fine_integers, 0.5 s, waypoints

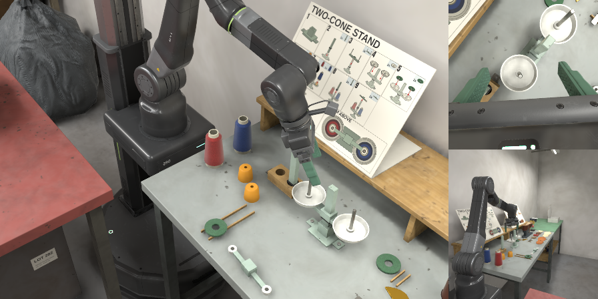R 649 60 988, 37 22 -90, 68 -73 10, 100. Base. Camera 1271 -694 1888, -59 46 -66, 61 79 -1
64861,5969,98799,-27810,-11371,-6637,9982,0,0,0

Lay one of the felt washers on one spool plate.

69495,7437,105941,-21824,-22666,-5336,9981,2,12,2
